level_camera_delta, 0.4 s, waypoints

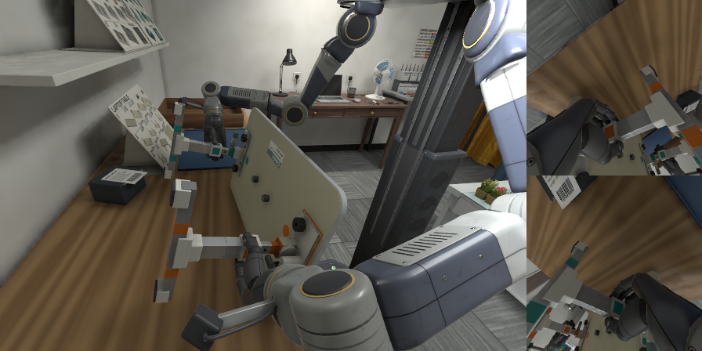R -139 314 684, 29 4 -96, -12 99 0, 29, tips 12 25 124, 21 68 125, 4 71 126, -13 67 122, -27 65 109. L -15 314 286, -30 5 95, 8 -99 8, 29, tips 12 -26 124, 22 -69 125, 4 -73 125, -12 -69 122, -27 -67 109. Base. Camera 1298, 3 51 86, 100 -5 0

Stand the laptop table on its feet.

R499517501507500477485t515530488i499483495m500487496r500495499l500500500 L500516500506501478485t514470488i498517495m500512497r500505499l500500500 B500500500
